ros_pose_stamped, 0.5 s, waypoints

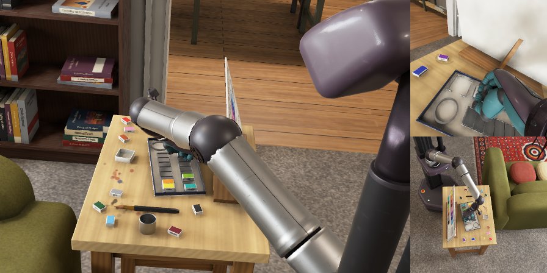R 740 -40 8, 33 -12 -94, -33 -94 0, 0, tips 19 37 102, 19 54 103, 7 44 69, -10 40 61, -21 39 55. Base. Camera -326 554 818, 72 -45 -52, -48 -87 9
pose: {position: {x: 0.7396, y: -0.0398, z: 0.0079}, orientation: {x: 0.970, y: -0.166, z: 0.177, w: 0.030}}
gripper: {position: 0.0000}
thumb: {thumb_x: 0.0192, thumb_y: 0.0367, thumb_z: 0.1021}
index: {index_x: 0.0195, index_y: 0.0540, index_z: 0.1032}
middle: {middle_x: 0.0067, middle_y: 0.0440, middle_z: 0.0686}
ring: {ring_x: -0.0098, ring_y: 0.0402, ring_z: 0.0606}
little: {little_x: -0.0206, little_y: 0.0391, little_z: 0.0549}
base: {forward: 0.0000, left: 0.0000, turn_left: 0.000}

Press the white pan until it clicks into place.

pose: {position: {x: 0.7273, y: -0.0323, z: 0.0268}, orientation: {x: 0.973, y: -0.167, z: 0.158, w: 0.026}}
gripper: {position: 0.0062}
thumb: {thumb_x: 0.0169, thumb_y: 0.0324, thumb_z: 0.1071}
index: {index_x: 0.0178, index_y: 0.0613, index_z: 0.1082}
middle: {middle_x: 0.0067, middle_y: 0.0440, middle_z: 0.0698}
ring: {ring_x: -0.0098, ring_y: 0.0402, ring_z: 0.0659}
little: {little_x: -0.0206, little_y: 0.0401, little_z: 0.0588}
base: {forward: 0.0000, left: -0.0001, turn_left: -0.001}
